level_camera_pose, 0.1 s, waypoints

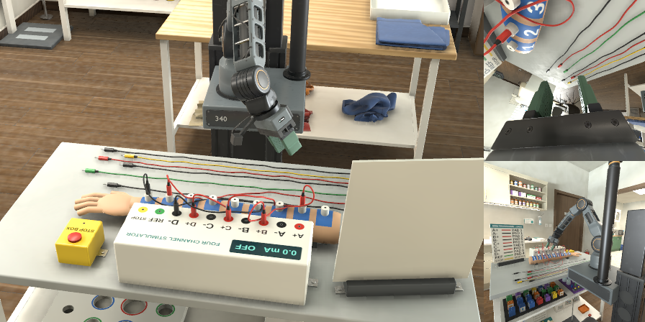R 114 850 1376, 49 87 -8, -49 35 80, 44. Base. Camera 1035, 0 54 84, 100 0 0
R528712594549587492451535580044 B500500500

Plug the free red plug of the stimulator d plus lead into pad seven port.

R544718596562578495472529592044
